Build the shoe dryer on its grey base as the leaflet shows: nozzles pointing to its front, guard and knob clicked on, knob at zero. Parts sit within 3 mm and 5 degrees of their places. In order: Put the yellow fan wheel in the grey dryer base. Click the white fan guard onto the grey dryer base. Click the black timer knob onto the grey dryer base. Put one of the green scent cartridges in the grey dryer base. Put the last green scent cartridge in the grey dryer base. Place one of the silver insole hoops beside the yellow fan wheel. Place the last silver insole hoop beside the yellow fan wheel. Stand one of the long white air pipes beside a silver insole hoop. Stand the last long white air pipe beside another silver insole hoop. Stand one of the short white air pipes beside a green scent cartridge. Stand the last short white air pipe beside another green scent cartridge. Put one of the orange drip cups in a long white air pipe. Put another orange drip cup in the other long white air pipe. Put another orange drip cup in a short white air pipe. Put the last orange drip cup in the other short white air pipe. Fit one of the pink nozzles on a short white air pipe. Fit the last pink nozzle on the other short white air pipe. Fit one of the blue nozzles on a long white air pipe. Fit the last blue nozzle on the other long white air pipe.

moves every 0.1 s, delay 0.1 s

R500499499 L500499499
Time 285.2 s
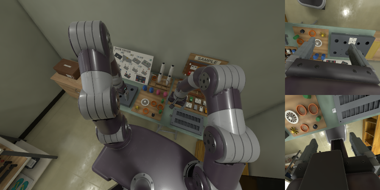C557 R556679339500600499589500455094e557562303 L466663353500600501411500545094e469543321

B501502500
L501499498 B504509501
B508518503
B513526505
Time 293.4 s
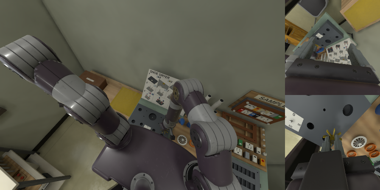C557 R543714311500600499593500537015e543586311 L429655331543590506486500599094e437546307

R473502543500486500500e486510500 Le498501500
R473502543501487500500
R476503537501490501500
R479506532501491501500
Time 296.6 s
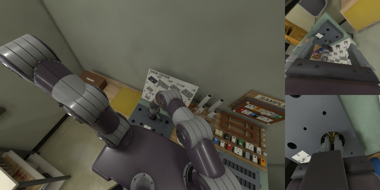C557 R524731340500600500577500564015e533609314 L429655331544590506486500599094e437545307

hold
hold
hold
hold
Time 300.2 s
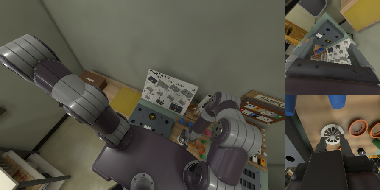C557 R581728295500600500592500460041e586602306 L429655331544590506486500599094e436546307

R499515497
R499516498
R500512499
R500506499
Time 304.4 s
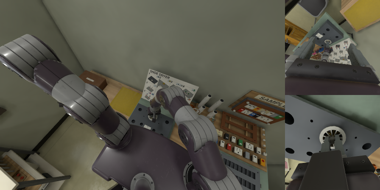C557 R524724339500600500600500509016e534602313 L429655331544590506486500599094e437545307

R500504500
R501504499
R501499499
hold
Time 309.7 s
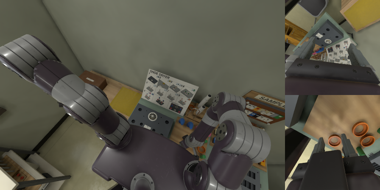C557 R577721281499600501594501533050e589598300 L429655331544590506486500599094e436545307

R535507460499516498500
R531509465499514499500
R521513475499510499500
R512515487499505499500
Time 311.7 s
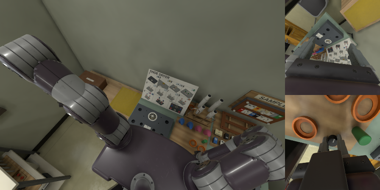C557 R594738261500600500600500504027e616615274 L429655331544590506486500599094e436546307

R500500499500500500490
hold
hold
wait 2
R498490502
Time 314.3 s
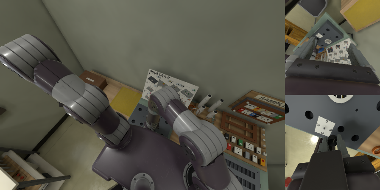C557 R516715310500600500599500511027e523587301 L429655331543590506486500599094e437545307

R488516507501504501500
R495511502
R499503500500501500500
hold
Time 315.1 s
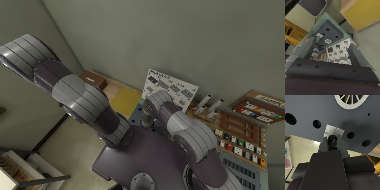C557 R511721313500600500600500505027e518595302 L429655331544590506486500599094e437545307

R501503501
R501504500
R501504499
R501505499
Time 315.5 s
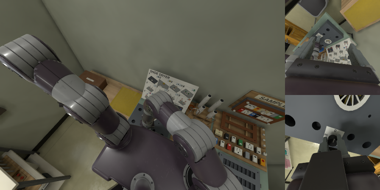C557 R511723314500600500600500505027e519596302 L429655331544590506486500599094e437545307

R501505499
R500505500
R500505500
R501505500
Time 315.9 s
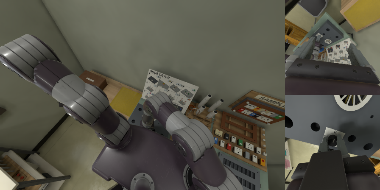C557 R511725313500600499600500505027e518599303 L429655331544590506486500599094e437545307

R501499499
hold
R500500500
hold
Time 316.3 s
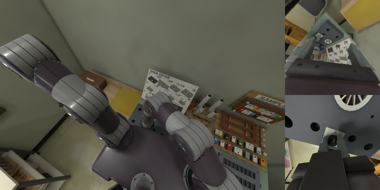C557 R511725313500600500600500505027e518599303 L429655331544590506486500599094e437545307

hold
hold
R501502500
R501505500
R501508500
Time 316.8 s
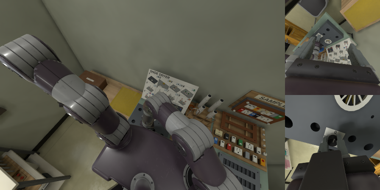C557 R511725314500600500600500505027e518599303 L429655331544590506486500599094e437545307

R501510500
R500511500
hold
R500506500
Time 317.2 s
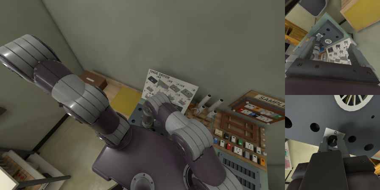C557 R511726314500600500600500505027e518600304 L429655331544590506486500599094e436546308

R501502500
R500499500
R500497500
R500496500
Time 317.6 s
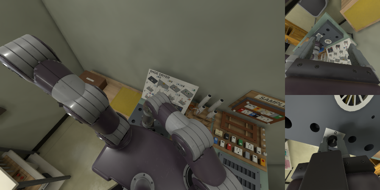C557 R511726313500600500600500505027e518600303 L429655331544590506486500599094e437545307

hold
hold
R501499499
hold
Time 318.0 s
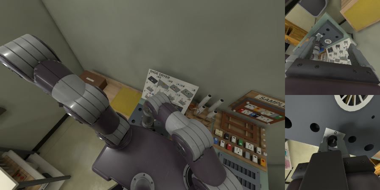C557 R511726313500600500600500505027e518600303 L429655331544590506486500599094e437545307

hold
hold
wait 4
R501499499500500500525
hold
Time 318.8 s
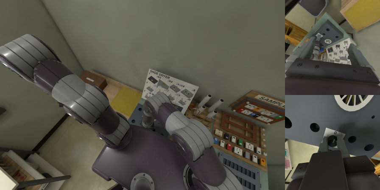C557 R511726313500600500600500505027e518600303 L429655331544590506486500599094e437545307

hold
hold
hold
hold
R503487499
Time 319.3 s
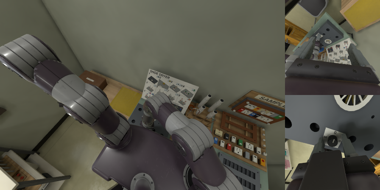C557 R511726313500600500600500505052e518600303 L429655331544590506486500599094e437545307

R507474499
R516473497500501500500
R527480494500501500494
R540488492500502500500e529486501 Le498501500
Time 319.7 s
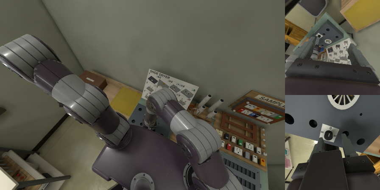C557 R516717313500600500600500504052e521591302 L429655331544590506486500599094e437545307

R550494490500504500500e540494495 Le498501501
R554498489500506500500e546499489 Le498500501
R553500489499507500500e546501487 Le497500501
R554501490499509499500e547502486 Le497500501
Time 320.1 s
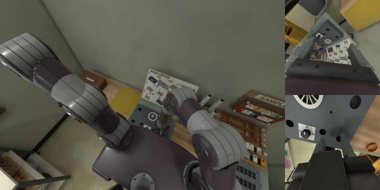C557 R537714308500600501600500498046e537587301 L429655331544590506486500599094e436545307

R554501491500510500500e547502484
R554500491500511500500e546502482 Le500502499
R554500490499512499500
R555500491499512499500
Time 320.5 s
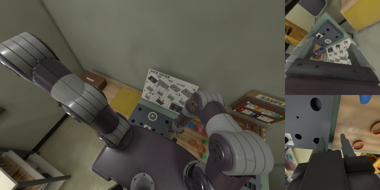C557 R560714303499600500598501483046e558587298 L429654331544590506486500599094e436544307

R554500491500512499500
R554500491500513499500
R556500491500512499500
R555500491500511499500
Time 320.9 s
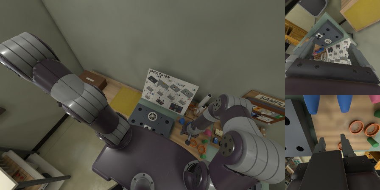C557 R582715299499600500593501464046e578588294 L429654331544590506486500599094e436544307

R555499491499510499500
R556499491499509498500
R555500490500507498500
R551502491500505499500
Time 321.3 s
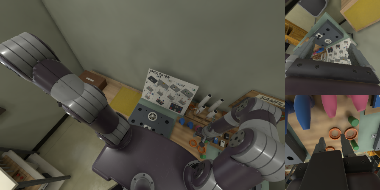C557 R605715295499600500588501452046e598588289 L429654331544590506486500599094e436544307

R544505493499504499500
R530510496
R517513498500501499500
R508508499
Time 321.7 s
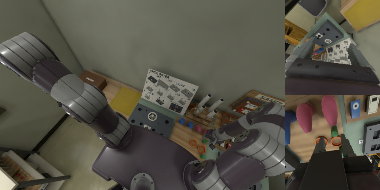C557 R619719292499600500585500448046e613591286 L429654331543590506486500599094e435544307

R503502500
hold
hold
R501510499
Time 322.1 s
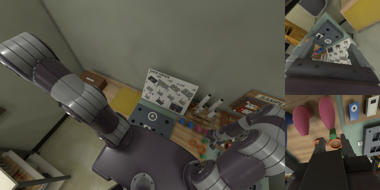C557 R621720292500600500585500448046e614594286 L429654331544590506486500599094e436544307

R501520498
R501521499
R501516500
R500508499
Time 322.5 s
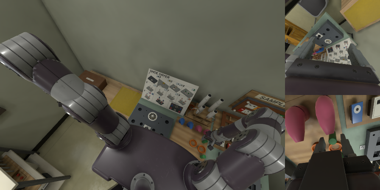C557 R621728291500600500585500448046e614600286 L429654331543590506486500599094e435544307

R500502499
hold
R500499499500500500460
R500499499500500500460
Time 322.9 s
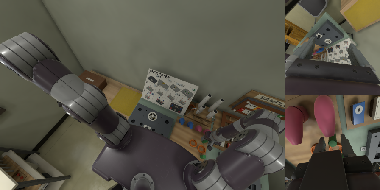C557 R621729291500600500585500448046e614603286 L429654331544590506486500599094e436544307

R500500499500500500460
R500500500500500500477
hold
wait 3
R497487500
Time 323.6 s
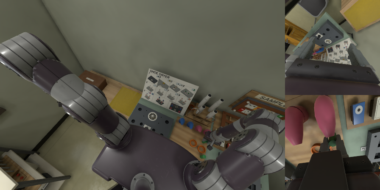C557 R621729292500600500585500448023e614603286 L429654331544590506486500599094e436544307

R493475501501499500500
R481473504501496500500
R468476507500492501500
R457482510499488501500
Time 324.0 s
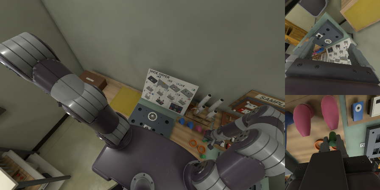C557 R617721293500600501587500450023e610595286 L429654331543590506486500599094e435544307

R449489512500486501500
R446493513501484500500
R444494512500482501500
R445494511500481501500
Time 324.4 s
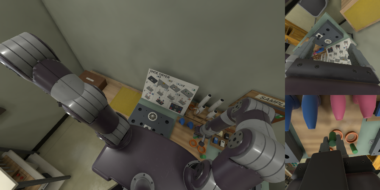C557 R598715298501600500595499468023e591589289 L429654331543590506486500599094e436544307

R447495511501481501500
R448495511501481501500
R449495511500481501500
R449495511500481501500
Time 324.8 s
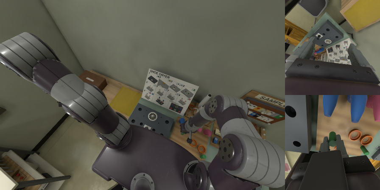C557 R575713305501600500600499496023e571587293 L429654331543590506486500599094e436544307

R447495511500481502500
R447495511500482502500
R446495511500482501500
R447495511500484501500
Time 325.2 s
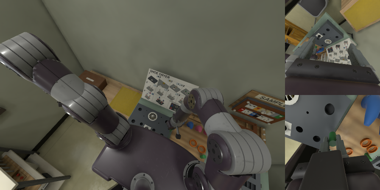C557 R552710311501600500597499524023e553584300 L429654331543590506486500599094e436544307

R448495511500485501500e454494522 Le498500500
R459496507500489501500e462495520 Le499500501
R471498505501493501500e472497513 Le500500501
R476498504501494501500
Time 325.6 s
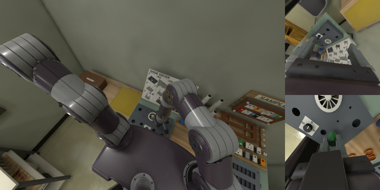C557 R531709316501600499590499544023e535582307 L429655331544590506486500599094e436545307

R478498504501495501500
R471497506500494500500
R458496509500492500500
R453499511500492501500
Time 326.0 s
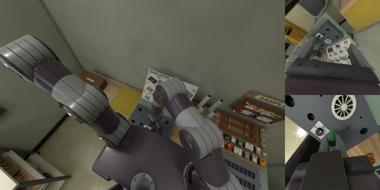C557 R520709319501600500586499551023e526583307 L429656331543590506486500599094e436546307

R459507510500494501500
R471515507500496501500
R485520503
R494517501
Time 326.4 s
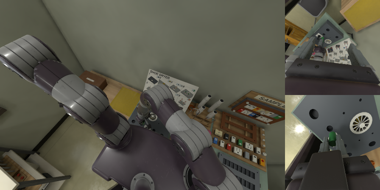C557 R503712323501600500581499559023e516589304 L429656331544590506486500599094e437546307

R499507500
hold
hold
R501500500
